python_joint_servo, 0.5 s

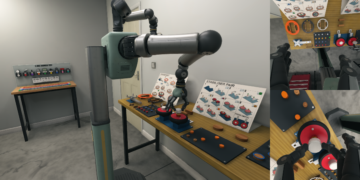R joints 93 53 -113 128 -73 -9 5, 375 -235 132, -4 1 -100, -93 36 4, 32, tips 0 -26 144, 23 78 145, 0 24 146, -23 77 145. L joints -19 146 51 110 -82 54 -120, 431 226 528, 0 0 -100, 0 -100 0, 126, tips 0 76 145, 23 -74 147, 0 -74 147, -23 -74 147. Torso joints 872. Base. Camera -208 -980 495, 34 91 -24, 93 -36 -3
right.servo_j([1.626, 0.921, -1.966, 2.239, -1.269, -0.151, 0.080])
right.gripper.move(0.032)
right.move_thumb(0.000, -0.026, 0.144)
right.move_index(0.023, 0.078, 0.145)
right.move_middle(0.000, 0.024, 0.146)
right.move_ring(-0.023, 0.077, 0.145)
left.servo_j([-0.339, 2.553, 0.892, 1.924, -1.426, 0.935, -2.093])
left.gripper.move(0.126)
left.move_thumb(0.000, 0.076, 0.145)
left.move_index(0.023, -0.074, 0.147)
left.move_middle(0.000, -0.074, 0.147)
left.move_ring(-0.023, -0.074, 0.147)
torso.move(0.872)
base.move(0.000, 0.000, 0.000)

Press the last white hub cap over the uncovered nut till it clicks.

right.servo_j([1.613, 0.917, -1.968, 2.230, -1.258, -0.162, 0.073])
right.gripper.move(0.018)
right.move_thumb(0.000, -0.006, 0.137)
right.move_middle(0.000, -0.007, 0.133)
right.move_ring(-0.023, 0.078, 0.145)
